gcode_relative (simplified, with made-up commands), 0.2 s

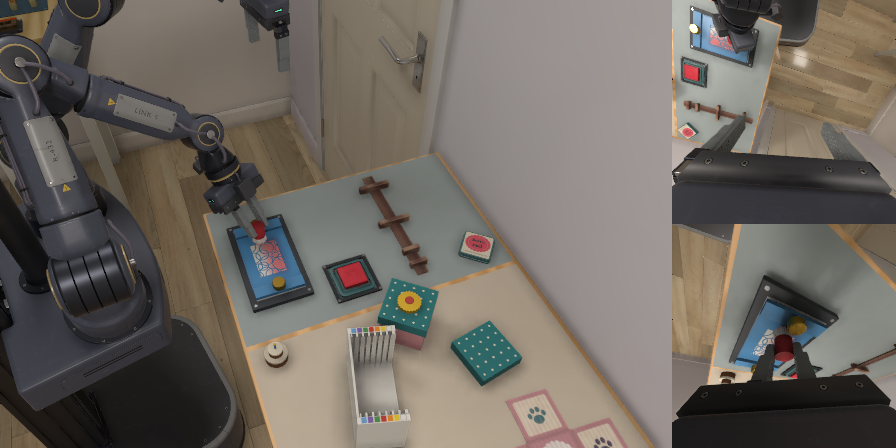R 375 -148 909, 18 -45 -87, 93 38 0, 26. L 521 21 1177, 0 0 -100, 0 100 0, 110. Base. Camera 101 -877 1794, 35 55 -76, 84 -54 0

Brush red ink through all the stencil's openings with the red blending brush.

T1 G91 G1 X-8.8 Y-32.1 Z0.1 A0.0 B0.0 C0.0 S0.0
